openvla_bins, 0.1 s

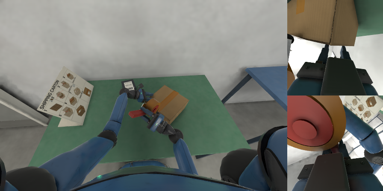R -13 89 599, -81 -55 20, -50 83 27, 26. L 67 14 837, 89 14 44, -17 -78 60, 40. Base. Camera 819, 0 -61 -79

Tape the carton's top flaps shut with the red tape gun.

129 127 129 129 129 127 0 128 128 128 128 128 128 108 128 128 128
